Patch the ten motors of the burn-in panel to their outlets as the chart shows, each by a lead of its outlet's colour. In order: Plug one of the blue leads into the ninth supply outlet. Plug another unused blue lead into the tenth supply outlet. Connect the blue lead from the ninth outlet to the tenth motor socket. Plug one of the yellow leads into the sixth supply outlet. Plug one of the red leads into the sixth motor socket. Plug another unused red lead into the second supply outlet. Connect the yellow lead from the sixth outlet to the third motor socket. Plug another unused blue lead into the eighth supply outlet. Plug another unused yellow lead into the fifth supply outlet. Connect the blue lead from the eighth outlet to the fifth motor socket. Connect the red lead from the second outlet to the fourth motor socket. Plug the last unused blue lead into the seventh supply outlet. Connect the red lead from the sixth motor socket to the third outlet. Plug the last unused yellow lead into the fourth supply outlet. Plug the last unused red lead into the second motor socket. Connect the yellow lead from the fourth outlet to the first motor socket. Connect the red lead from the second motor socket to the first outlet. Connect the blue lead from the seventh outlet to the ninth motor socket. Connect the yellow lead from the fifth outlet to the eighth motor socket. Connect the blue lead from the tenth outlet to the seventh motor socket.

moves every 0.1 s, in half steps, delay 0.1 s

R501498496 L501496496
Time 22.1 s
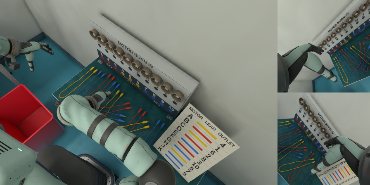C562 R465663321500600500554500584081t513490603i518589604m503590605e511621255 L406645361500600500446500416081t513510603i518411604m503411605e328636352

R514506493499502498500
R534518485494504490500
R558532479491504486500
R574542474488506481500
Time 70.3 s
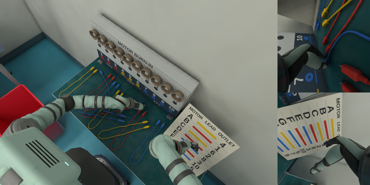C562 R555698279536582455578500562081t513490603i518589604m503590605e545631220 L509766367519582554406500533001t513470604i513450605m505463559e406722349

hold
Lm500500497
hold
L499494498t502481493i503519492m500500498
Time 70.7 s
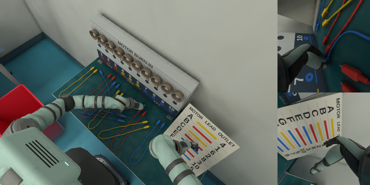C562 R555698279536582455578500562081t513490603i518589604m503590605e545631220 L509765367519582554406500533001t513470604i514450605m505463556e406722349

L499474498t502479491i503522490m500500498
L499448498t503478491
L494424490500502500500m500499498
L488410481500504500500
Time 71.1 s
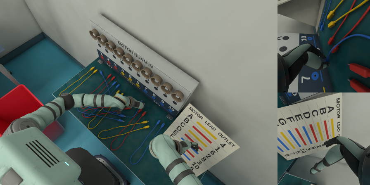C562 R555698279536582455578500562081t513490603i518589604m503590605e545631220 L509758366519582554406500533000t513470604i514450605m505463554e406721350

L485408470500506500500
L481408460500508500500
L479410458500510500500
L480410456500510502500
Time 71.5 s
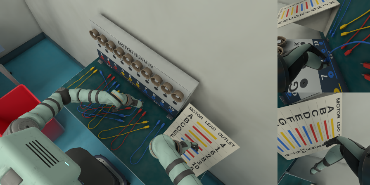C562 R555698279536582455578500562081t513490603i518589604m503590605e545631220 L505738359523581554408501538001t513470604i514450605m505462553e404715355

L480412454500512502500
L488416456500514500500
L512438460500518500500
L538468468500522502500
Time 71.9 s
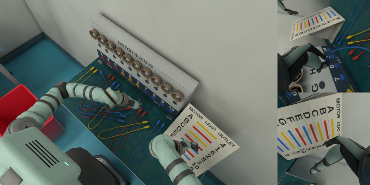C562 R555698279536582455578500562081t513490603i518589604m503590605e545631220 L503720350528581552412500547001t513470604i514450605m505462553e404707360

L559510487498520501500
L567546505498516500500
L564564515500512498500
L561568519500510498500
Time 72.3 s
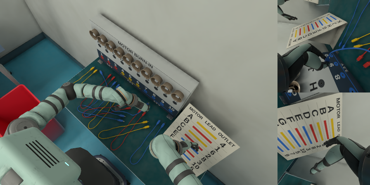C562 R555698279536582455578500562081t513490603i518589604m503590605e545631220 L516725348534582547419500559001t513470604i514450605m505462553e414705358

L561568519500510498500
L559570518500510498500
L546572515500508498500
L529568515
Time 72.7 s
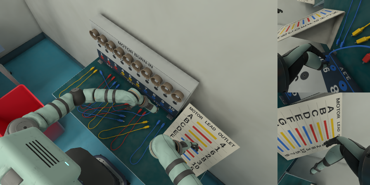C562 R555698279536582455578500562081t513490603i518589604m503590605e545631220 L530741352537582544424500565001t513470604i514450605m505462553e424709351

L520552519502502499500
L517532523
L509514514
hold
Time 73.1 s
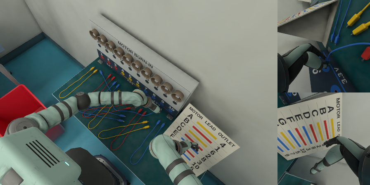C562 R555698279536582455578500562081t513490603i518589604m503590605e545631220 L536752356538582544425500566001t513470604i514450605m505462553e430710346

hold
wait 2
Lt504478491
L500498500500498500500
L503498503500496500500
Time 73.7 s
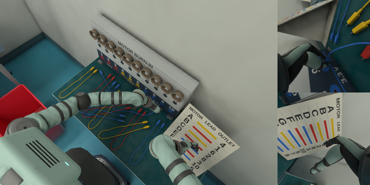C562 R555698279536582455578500562081t513490603i518589604m503590605e545631220 L536752356538581544425500566001t513470604i514450605m505462553e430710346

L505498505500496498500
L504498507
L503498507
L503496505
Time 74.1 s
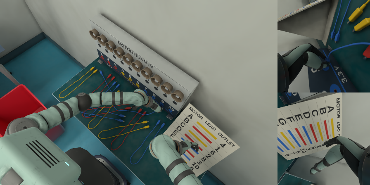C562 R555698279536582455578500562081t513490603i518589604m503590605e545631220 L537752358538581545423500564001t513470604i514450605m505462553e432710345

L503496505
hold
hold
hold
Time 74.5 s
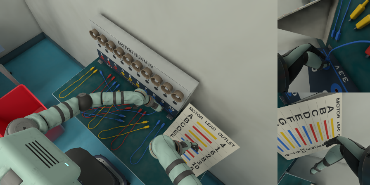C562 R555698279536582455578500562081t513490603i518589604m503590605e545631220 L538752358538581545423500564001t515469604i514450605m505462553e433709345

L499498506t502475488i504525487
L500498508t502473487i505527486
L500498510t502473486i505528485
L500498510
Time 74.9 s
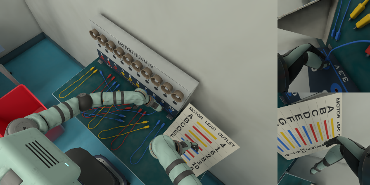C562 R555698279536582455578500562081t513490603i518589604m503590605e545631220 L538752359538581545423500564000t515469604i514450605m505462553e433709345

L500498510
hold
L498498510
hold
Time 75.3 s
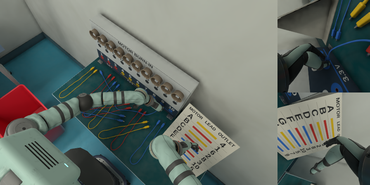C562 R555698279536582455578500562081t513490603i518589604m503590605e545631220 L539752359538581544424500565000t516469604i513450605m505462553e434708344

hold
hold
L495498511
Lt500474487
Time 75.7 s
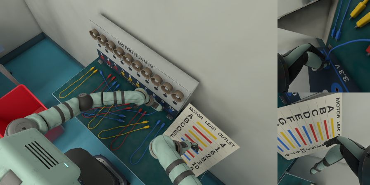C562 R555698279536582455578500562081t513490603i518589604m503590605e545631220 L539752359538581544424500565000t516469604i513450605m505462553e434708344

L495498511
hold
hold
hold
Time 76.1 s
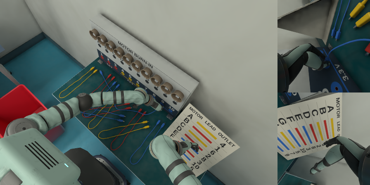C562 R555698279536582455578500562081t513490603i518589604m503590605e545631220 L538752359538581544424500565000t514469604i514450605m505462553e433708345

L501500513
L502500517
L504498519502498500500
L503500515
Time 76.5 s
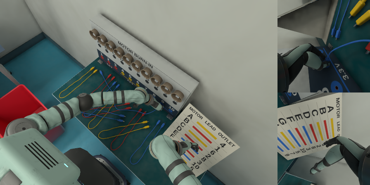C562 R555698279536582455578500562081t513490603i518589604m503590605e545631220 L539752360538581544424500565000t514469604i514450605m505462553e434708344

L501500515t502473486
hold
L497498505
L493498494
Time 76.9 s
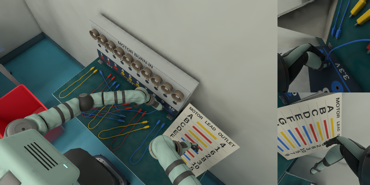C562 R555698279536582455578500562081t513490603i518589604m503590605e545631220 L539752360538581545424500565000t515469604i514450605m505462553e435707344

L493498494
hold
hold
Lt503479491i504522490
